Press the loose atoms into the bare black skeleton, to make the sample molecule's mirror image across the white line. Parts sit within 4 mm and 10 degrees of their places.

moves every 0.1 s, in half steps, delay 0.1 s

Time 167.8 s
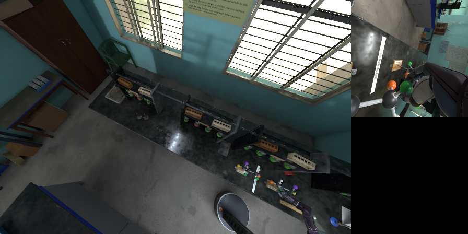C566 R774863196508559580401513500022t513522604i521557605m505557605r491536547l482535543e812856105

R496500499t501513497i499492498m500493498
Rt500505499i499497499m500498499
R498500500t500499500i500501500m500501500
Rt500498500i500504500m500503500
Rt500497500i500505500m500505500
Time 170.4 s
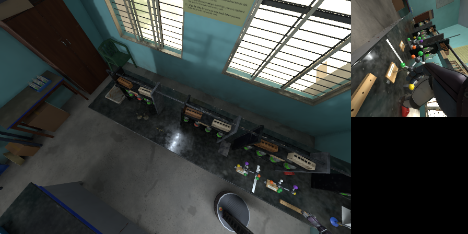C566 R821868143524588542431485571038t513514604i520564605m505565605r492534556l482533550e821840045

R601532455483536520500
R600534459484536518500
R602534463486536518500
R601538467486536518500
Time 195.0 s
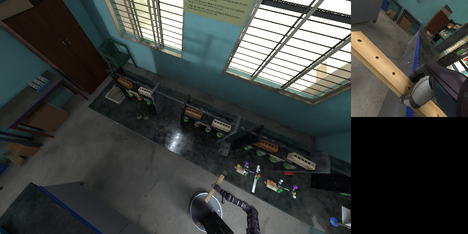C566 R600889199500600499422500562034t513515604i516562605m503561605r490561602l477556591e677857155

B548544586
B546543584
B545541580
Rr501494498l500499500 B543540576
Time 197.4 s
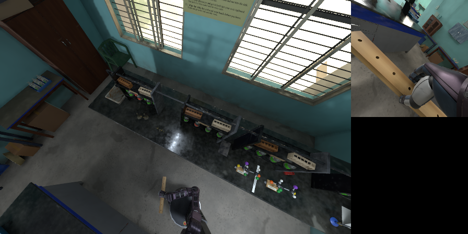C566 R457889185500600499400500504034t513515604i516562605m503561605r490561602l477556591e545857194

B549498500
B552498501
B557498500
B559498500
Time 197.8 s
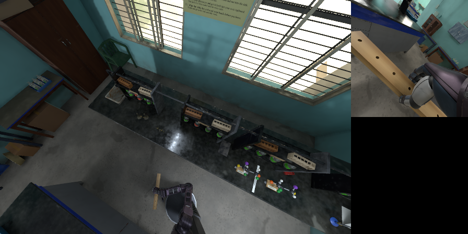C566 R439889194500600499400500504034t513515604i516562605m503561605r490561602l477556591e527857204

B564498500
B566498501
B569498500
B571497500
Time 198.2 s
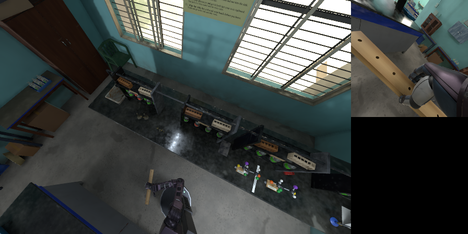C566 R416889206500600499400500504034t513515604i516562605m503561605r490561602l477556591e504857215

B573497500
B574497501
B576498500
Rt499536487l498500500 B577498500
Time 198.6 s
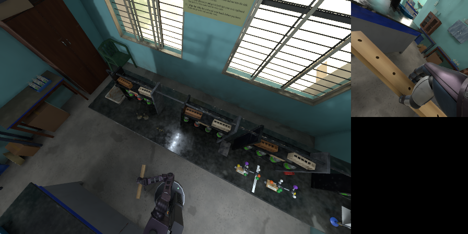C566 R390889219500600499400500504034t513515604i516562605m503561605r490561602l477556591e478857229

B578497500
B578497501
B578497501
B579498500
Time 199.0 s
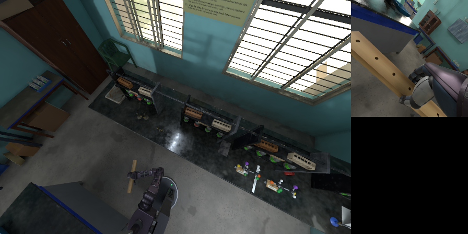C566 R361889234500600499400500504034t511515604i516561605m503561606r490561602l475557592e450857243

B577497500
Rt502536487i501481495l501498500 B578497500
B576497501
B574498500
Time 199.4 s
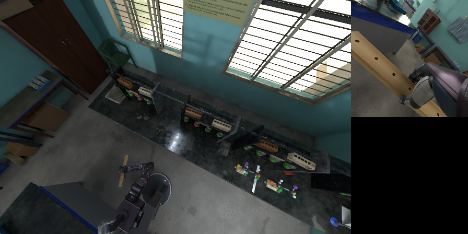C566 R333889248500600499400500504034t511515604i517561605m503561606r490562602l475558592e421857258

B573498500
B570498500
B569497501
B566497500
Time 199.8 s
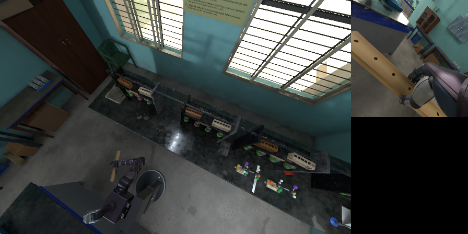C566 R306889262500600499400500504034t511515604i518561605m503561606r490562602l476558592e394857271

B563498500
B560498500
B556498501
B554498500
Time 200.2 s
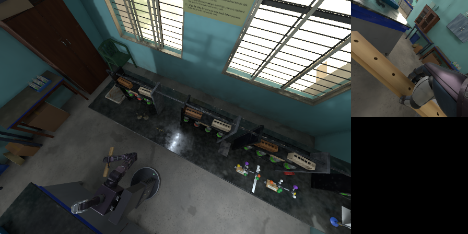C566 R282889274500600499400500504034t511515604i518561605m503561606r490562602l476558592e371857283

B550499500
B546499500
B541499500
Rt503536487l501497500 B537498500
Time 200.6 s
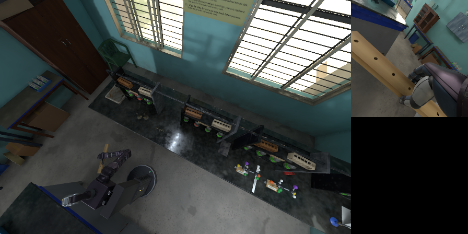C566 R264889283500600499400500504034t511515604i518561605m503561606r490562602l476558592e352857292

B532498500
B529499500
B523500500
B519500500
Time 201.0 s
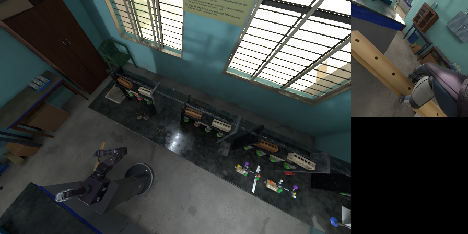C566 R252889289500600499400500504034t512515604i518561605m503561606r490561602l476557592e340857299

B514499500
B509499500
hold
B503500500
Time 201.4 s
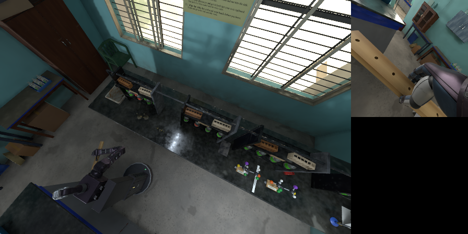C566 R246889292500600499400500504034t512515604i518561605m503561606r490561602l476557592e334857302

B506500500
B511500500
B516500500
B521499500
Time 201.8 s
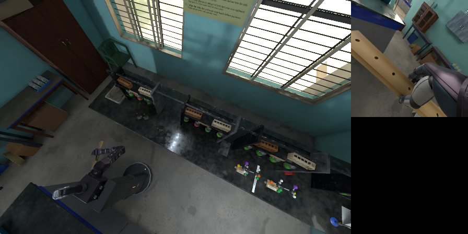C566 R245889293500600500400500504034t512515604i518561605m503561605r490561602l476557592e332857303

B526499500
Rr500495499l502499499 B530499500
B535499500
B540499500
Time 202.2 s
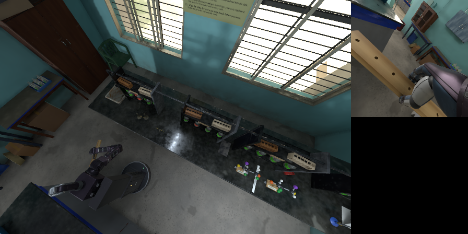C566 R237889297500600499400500504034t512515604i518561605m503561606r490561602l476557592e323857307

B544498500
B547498500
B552498500
B556498500
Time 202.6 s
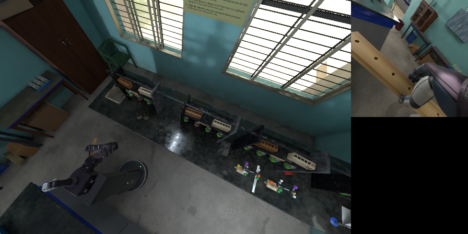C566 R220889305500600499400500504034t512515604i518561605m503561605r490561602l477557591e308857315

B559498500
B562498500
Rt503536487l499499500 B564498500
B567498500
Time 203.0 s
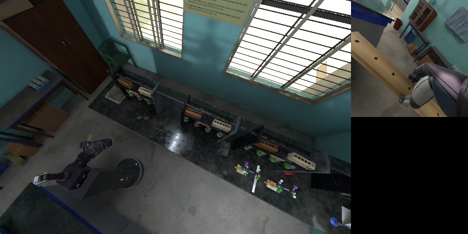C566 R198889316500600499400500504034t512515604i518561605m503561605r490561602l478557591e286857326

B571498500
B573497500
B574497500
B575497500
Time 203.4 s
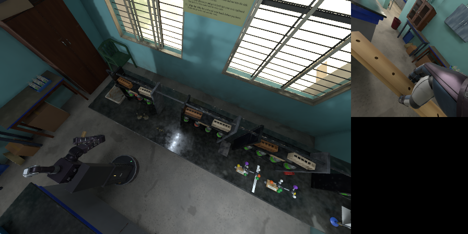C566 R173889329500600499400500504034t513515605i518561605m503561605r490561602l477557591e261857339

B577498500
B579497500
B578497500
B579497500
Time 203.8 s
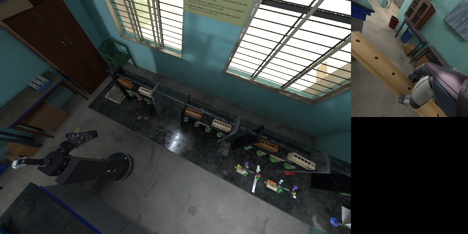C566 R145889343500600499400500504034t513515605i518561605m503561605r490561602l477557591e233857353

B578498500
B577498500
B577497500
B577497500
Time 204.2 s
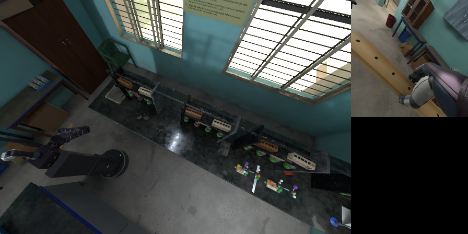C566 R116889358500600499400500504034t513515605i518561605m503561605r490561602l477557591e205857367

B576497500
B573498500
B572497500
B568498500
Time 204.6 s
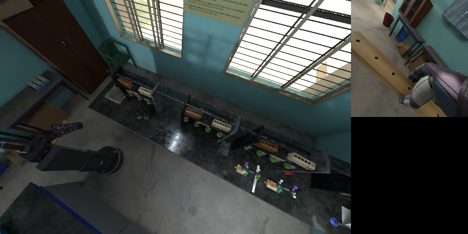C566 R089889372500600499400500504034t513515605i518561605m503561605r490561602l477557591e177857382

B567498500
B563498500
B561497500
B558498500
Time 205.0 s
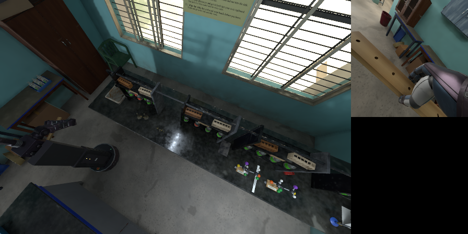C566 R064889384500600499400500504034t513515605i518561605m503561605r490561602l477557591e152857394

B555498500
B551498500
B546498500
B542499500
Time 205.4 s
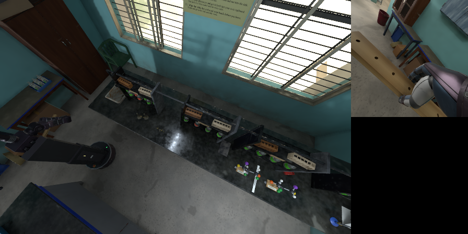C566 R044889395500600499400500504034t513515605i518561605m503561605r490561602l477557591e132857404

B538499500
Rt501536486i499481494m501488495l500498500 B534499500
B528499500
B524499500
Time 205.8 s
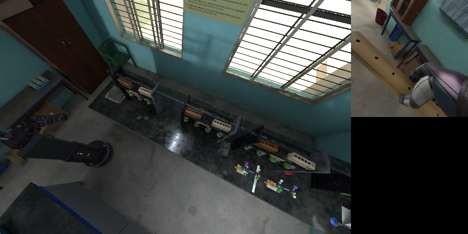C566 R030889402500600499400500504034t513515604i518561605m503561605r490561602l477557591e118857411

B519499499
B515499499
B510500500
hold
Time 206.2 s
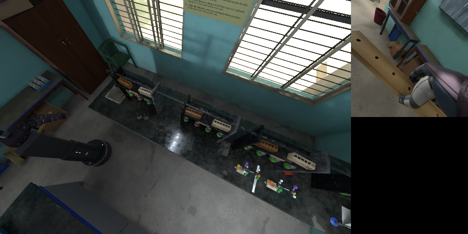C566 R022889406500600499400500504034t513515604i517561605m504561605r490561602l477556591e111857415

B503500498
B506500493
B512500487
B518500481
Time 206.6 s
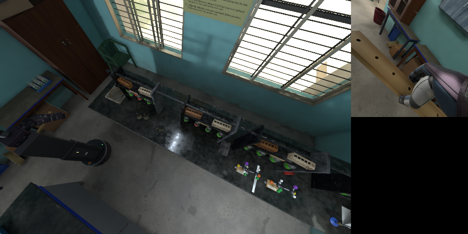C566 R022889407500600499400500505034t513515604i517561605m504561605r490561602l477556591e109857416

B524499475
B529499468
B534499463
B539499458
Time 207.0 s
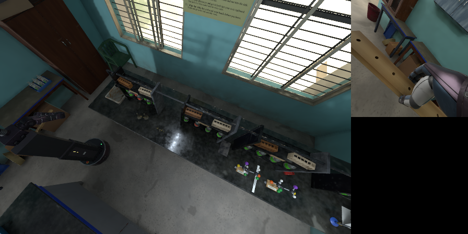C566 R019889416500600499401500511034t513515604i517561605m504561605r490561602l477556591e107857419

B545498452
B549497447
B553497442
B557497438
